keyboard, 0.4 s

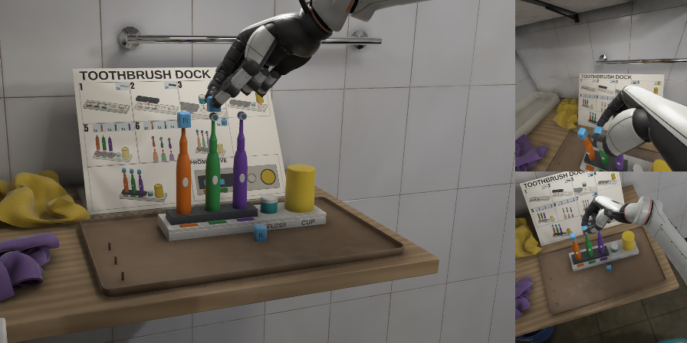R -64 144 1038, -61 76 -23, -36 -1 93, 5, tips 22 49 177, 22 88 178, 10 62 99, -14 58 88, -31 57 80. Camera 1190, 1 26 97, 100 -3 0

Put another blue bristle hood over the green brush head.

> d1 f7 x4 middle -1 0 1
